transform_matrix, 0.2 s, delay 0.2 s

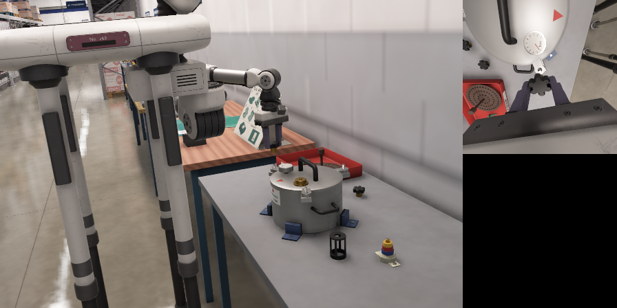R 500 132 240, 0 0 -100, -96 -27 0, 39. Base. Camera -26 -1242 660, 25 92 -29, 95 -29 -9
matrix: 0.270 -0.963 -0.002 0.500 -0.963 -0.270 -0.001 0.132 0.000 0.002 -1.000 0.240; gripper: 0.039
base: 0.000 0.000 0.000

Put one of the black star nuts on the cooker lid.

matrix: 0.270 -0.963 -0.002 0.500 -0.963 -0.270 -0.001 0.132 0.000 0.002 -1.000 0.205; gripper: 0.029
